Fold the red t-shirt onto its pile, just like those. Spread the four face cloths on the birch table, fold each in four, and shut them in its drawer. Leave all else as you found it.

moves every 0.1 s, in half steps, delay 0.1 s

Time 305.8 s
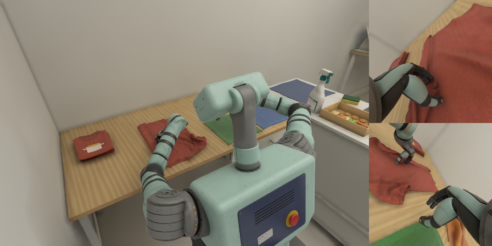C533 R534657496492600504410491543030t513518604i518561605m503561605e623626451 L467682472500600500586500449042t512488604i518433605m504433605e464656390

Lt500496500i500505500m500505500
Lt500496500i500505500m500505500
Lt500496500i500505500m500505500
Lt500496500i500505500m500505500
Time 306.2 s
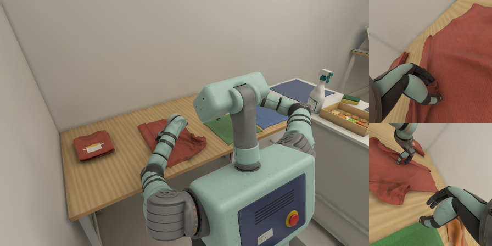C533 R534657496492600504410491543030t513518604i518561605m503561605e623626451 L467682472500600500586500449032t512483604i518439605m504438605e464656390

Lt500496500i500505500m500505500
Lt500496500i500505500m500505500
L500496496t500496500i500505500m500505500
Lt500496500i500505500m500505500
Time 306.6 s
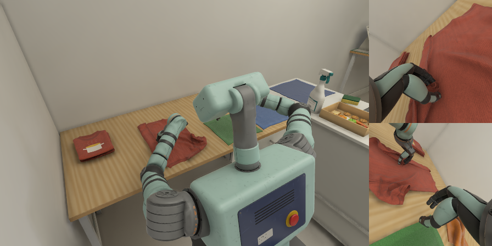C533 R534657496492600504410491543030t513518604i518561605m503561605e623626451 L467682472500600500586500449022t513479604i518445605m504444605e464656390

Lt500496500i500505500m500505500
Lt500496500i500506500m500505500
Lt500495500i500506500m500505500
Lt500495500i500506500m500505500
